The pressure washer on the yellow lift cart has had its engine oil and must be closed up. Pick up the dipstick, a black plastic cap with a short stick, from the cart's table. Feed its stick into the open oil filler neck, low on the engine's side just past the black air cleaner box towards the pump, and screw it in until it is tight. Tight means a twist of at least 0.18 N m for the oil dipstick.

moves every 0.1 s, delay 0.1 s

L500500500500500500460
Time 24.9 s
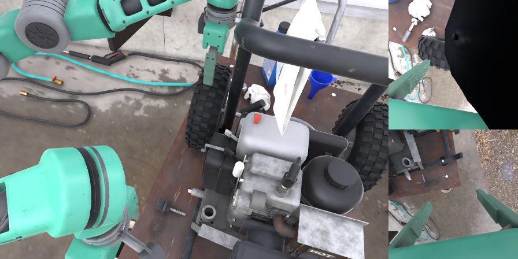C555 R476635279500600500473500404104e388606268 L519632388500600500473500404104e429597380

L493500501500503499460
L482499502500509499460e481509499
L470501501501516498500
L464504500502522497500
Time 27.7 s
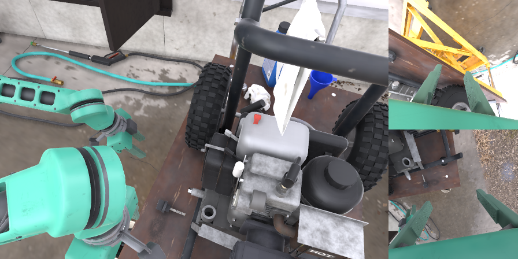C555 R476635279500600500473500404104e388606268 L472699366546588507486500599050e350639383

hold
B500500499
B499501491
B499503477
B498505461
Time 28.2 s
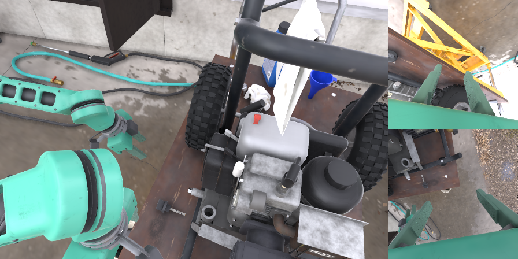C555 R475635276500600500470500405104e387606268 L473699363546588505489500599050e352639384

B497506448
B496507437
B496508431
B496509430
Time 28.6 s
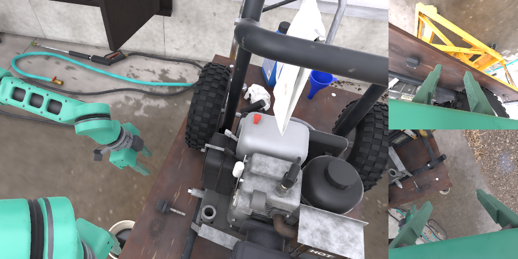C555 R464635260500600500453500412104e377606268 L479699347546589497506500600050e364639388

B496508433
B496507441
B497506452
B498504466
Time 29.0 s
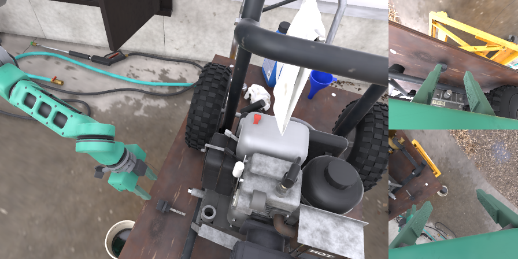C555 R452635247500600500438500421104e367606270 L481699329545589489524500597050e375639391

B499502482
hold
hold
hold
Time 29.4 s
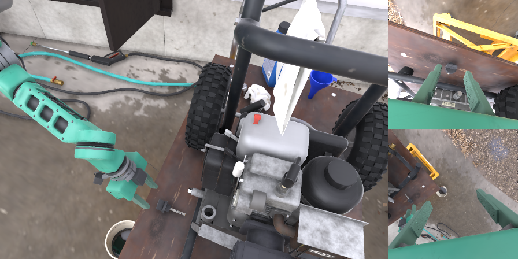C555 R449635244500600500436500423104e365606270 L481699326545589487527500596050e377639391

hold
L501501500500500500496
L503506498
L506512497500500499500
L509517496
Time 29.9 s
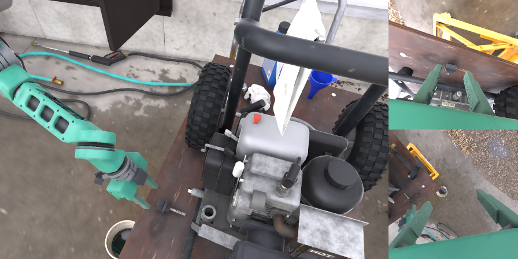C555 R449635245500600500436500423104e365606270 L482701326545589488527500596050e378640390

L511520496
L510518497
L508514497499500499500
L505509498
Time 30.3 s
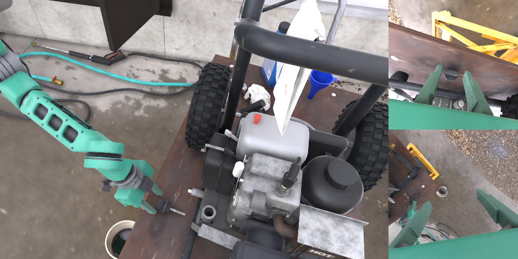C555 R450635244500600500436500423104e365606270 L486708324546588487527500596046e381642388

L502507500
Re500499500 L501503500e501506499
hold
hold
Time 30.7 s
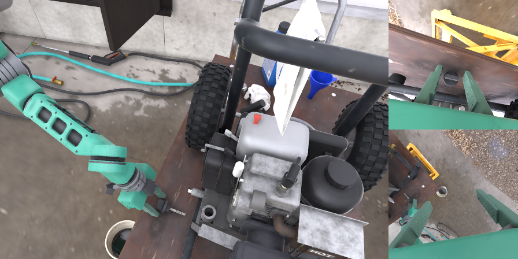C555 R449635245500600500436500423104e365606270 L487711324546588487527500596046e382643387

L500500500500500500460
L500501500500500500460
L500500500500500500460
L500500500
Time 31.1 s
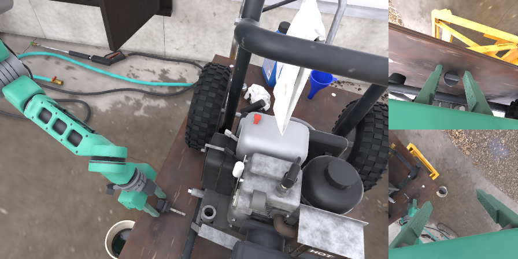C555 R449635245500600500436500423104e365605270 L487711324546588487527500596046e382644387

L500500500500500500460
L500500500500500500463
hold
L500500500
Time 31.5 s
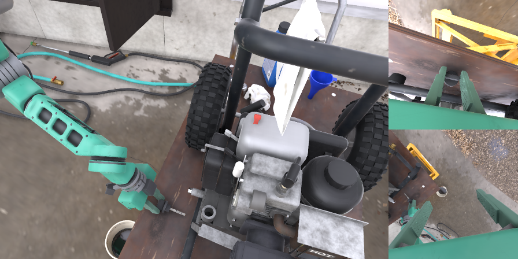C555 R449635245500600500436500423104e365606270 L487711324546588487527500596030e382644387

hold
hold
L499489500502502501500
L497476499505505502500
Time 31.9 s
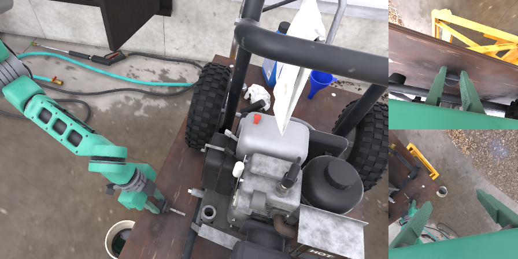C555 R449635245500600500436500423104e365606270 L487711324546588487527500596029e382644387

L497463497511512505500
L496457496518519508500
L498453493521523509500
L499455491522524510500
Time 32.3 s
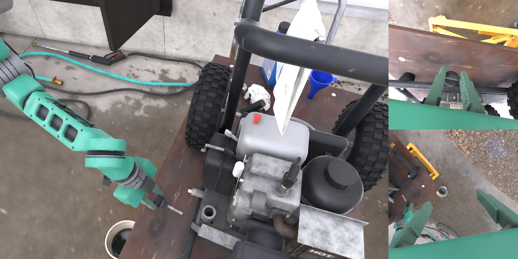C555 R449635245500600500436500423104e365606270 L486695323538592495546486588029e388642383

L500457490523524510500
L502459489523524510500
L505461487523524510500
L508464486523524510500
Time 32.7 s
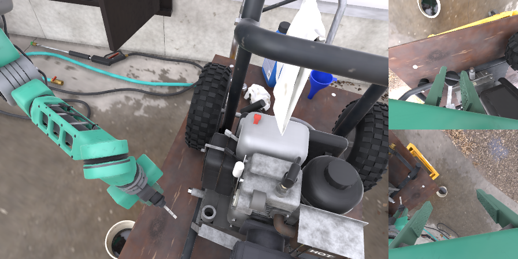C555 R449635245500600500436500423104e365606270 L486678319528595514574469559029e402636372

L510467486522524510500
L512470487522524510500e528475468
L515474488522524509500e526482468
L518477487522525509500e525484469
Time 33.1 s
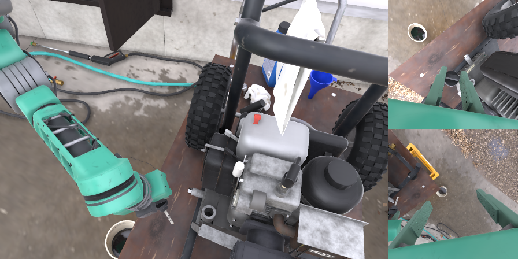C555 R449635245500600500436500423104e365605270 L490665313524590535592467520029e414626359

L521482488522525509500
L524485490522525509500
L526489493522524509500
L528492495521524509500
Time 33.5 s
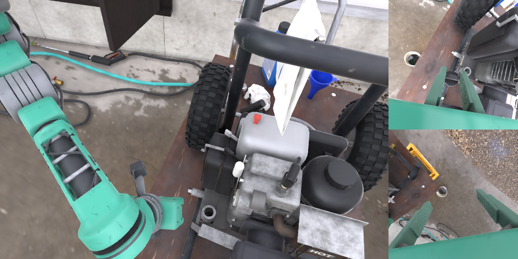C555 R449635244500600500436500423104e365605270 L499658308529580553595479478029e422618347

L527496497519522508500
L525499499516518507500
L521502500510512504500
L516503501504506501500
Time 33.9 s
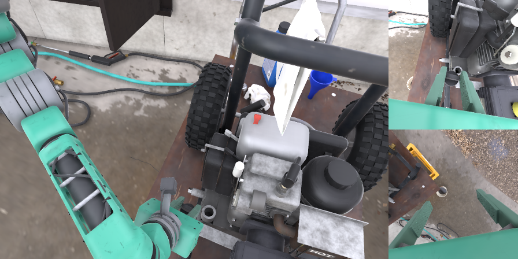C555 R449635244500600500436500423104e365605270 L510656307538568563586499450029e427615341

L509503501501502500500
hold
hold
L500500500
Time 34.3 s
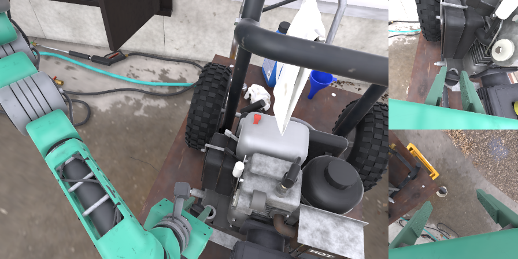C555 R449635244500600500436500423104e365605270 L513657307539567563585500447029e428616341

hold
L502500502
L506500505
L510500509
L513499511
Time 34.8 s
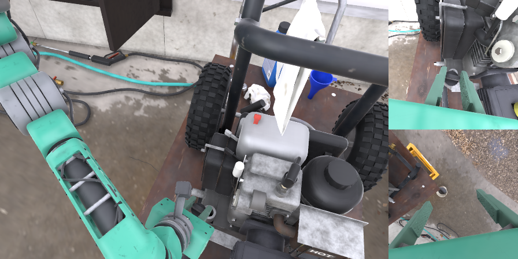C555 R449635244500600500436500423104e365605270 L514657308539567563585500447029e429616341

L514500512499500500500
L514503511498499500500
L510508509499497500500
L505513506499493500500
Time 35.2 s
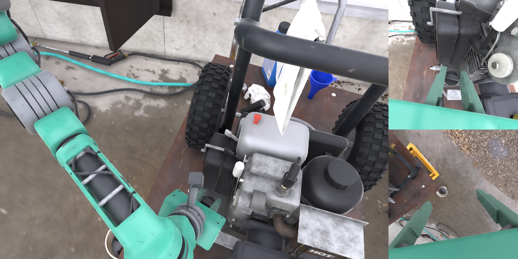C555 R449635245500600500436500423104e365605270 L520658313538568562586499448029e431617342

L501518503500488500500
L499519502500485500500
L499519501500483500500e520497486
L498517500499482500500
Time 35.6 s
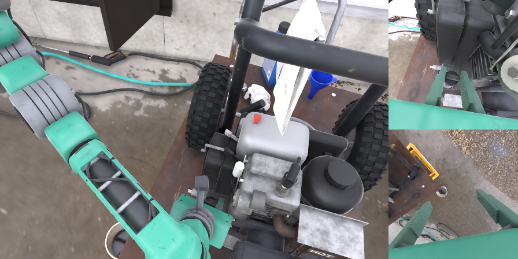C555 R449635244500600500436500423104e365605270 L521665314527568568593500464029e438616337

L497516500500483500500
L498511500500486500500
L498509501500491500500
L499505500499495500500
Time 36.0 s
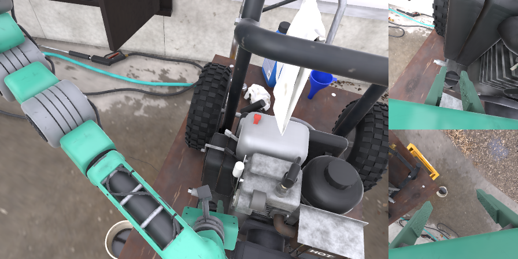C555 R450635244500600500436500423104e365605270 L520671315511568573599500485029e445613332

L499503500
L500500500500499500500
L500500500
hold
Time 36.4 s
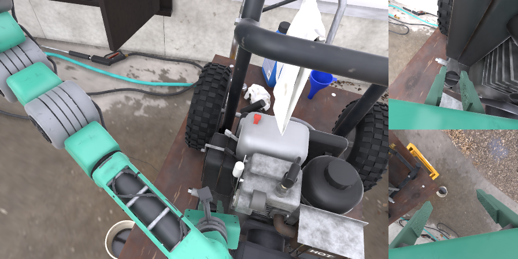C555 R449635245500600500436500423104e365605270 L519672315509568573599499489029e446613332

hold
hold
L500502500
L500505500
L500506500
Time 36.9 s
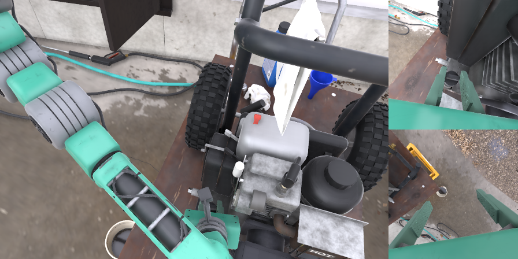C555 R449635245500600500436500423104e365605270 L519673315509568573599499489029e446613332

L500505500
L500505500
L500506500
L500505500
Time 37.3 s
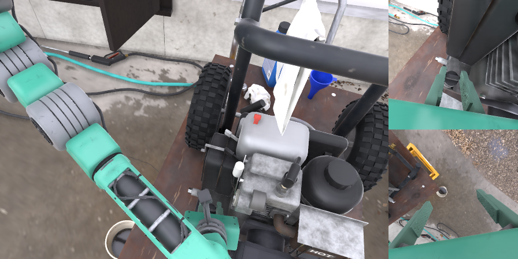C555 R449635244500600500436500423104e365605270 L519675315509568573599499489029e446614332

L500500500
hold
hold
hold
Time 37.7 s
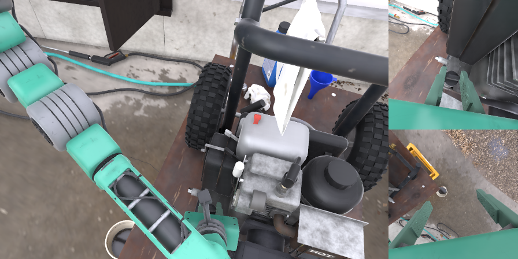C555 R449635245500600500436500423104e365605270 L519675315509568573599499489029e446614332

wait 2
L501500500500506500500
L502500500500513500500e483516510
L503500500500520500500
L504500499500524500500
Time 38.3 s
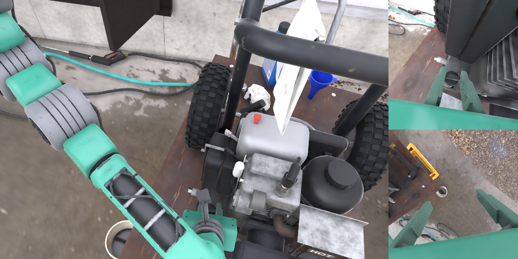C555 R449635245500600500436500423104e365605270 L520675315517568571597499477029e440620336

L504500499500527500500
L504500498500527500500
L504500498500527500500
L503500498500527500500
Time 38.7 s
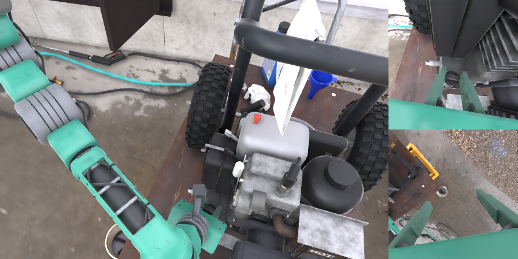C555 R449635245500600500436500423104e365605270 L521675314542568559582499443029e428628346

L503501497500528500500
L503501497500527500500
L503501497500527500500
L502501497500527500500
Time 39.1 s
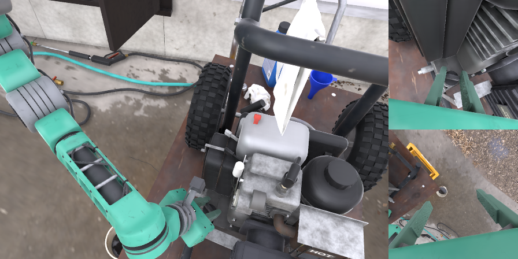C555 R449635245500600500436500423104e365605270 L523675313562569539554499416029e417634358

L502501497500527500500
L502501496501527500500
L501501496501527500500
L501501496500526500500
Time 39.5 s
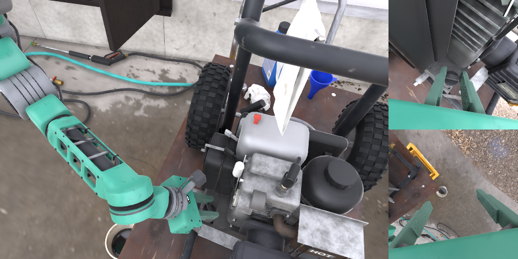C555 R449635245500600500436500423104e365605270 L523675311572568512518499402029e407636368

L500500497500522500500
L500500498501516500513
hold
L500500500500503500500
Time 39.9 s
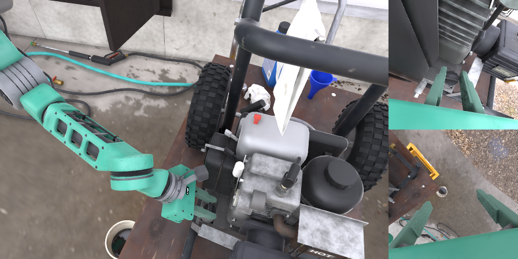C555 R449635245500600500436500423104e365605270 L523675310572568492490499401029e402636372

L500500500
hold
hold
L500501500501498500500
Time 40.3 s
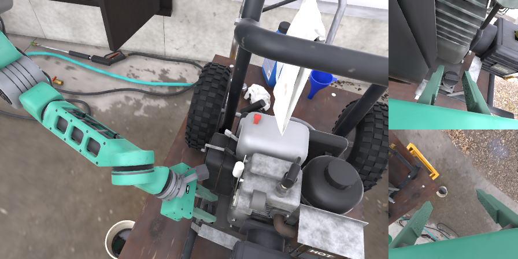C555 R449635245500600500436500423104e365605270 L523675310572568491488499401042e402636372

L500501501501493500500
L500500502500486500500
L500499503500476500500
L500499505501468500500
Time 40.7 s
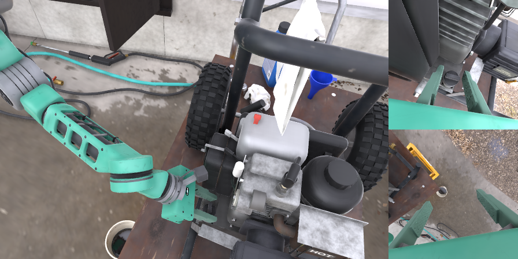C555 R449635245500600500436500423104e365605270 L523675310573568501502499400042e406636369

L500498505501464500500
L499498505501462500500
L497499505501461500500
L495500505501460499500
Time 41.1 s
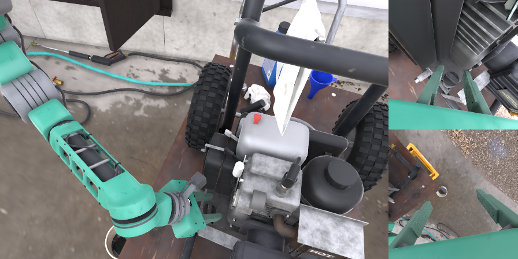C555 R449635244500600500436500423104e365605270 L523675313563568537550500413042e419633355

L495500504500460499500
L495500503500461500500
L495499502500463500500
L495500502500466500500
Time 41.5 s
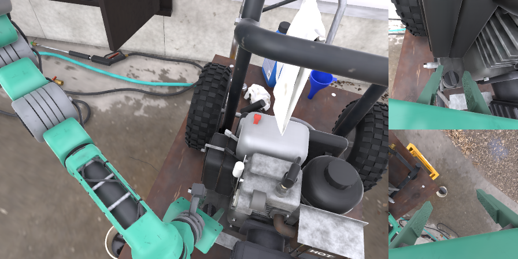C555 R449635244500600500436500423104e365606270 L521675314539567563585500447042e431626342

L496499501500473500500
L497500501500481500460
L498500501500489500460
L499501500499496500460
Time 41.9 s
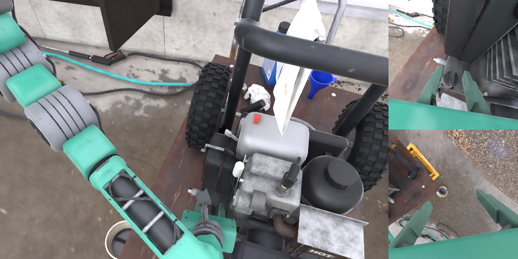C555 R450635244500600500436500423104e365606270 L520675315511567574599500486042e446615332

L499500499499499500500
hold
L500500500500500500463
Le500508500
